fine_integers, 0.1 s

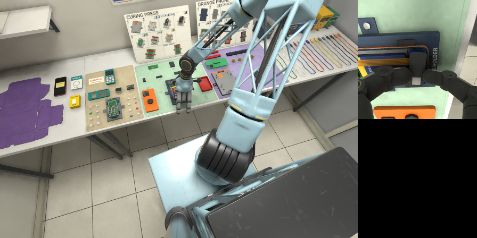R 522 -51 29, 4 17 -98, -97 22 0, 16, tips 0 -21 158, 30 111 167, 0 18 160, -30 114 166. Base. Camera -2 178 831, 42 -18 -89, -39 -92 0
52215,-5104,2938,-18693,23482,1708,1636,0,-2129,15777,3034,11103,16722,0,1837,16047,-3034,11388,16569,0,0,0

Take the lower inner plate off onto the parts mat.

52216,-5106,3379,-18686,23484,1706,140,0,-2004,15700,3034,11079,16742,0,1503,15894,-3034,11204,16657,-15,-1,1
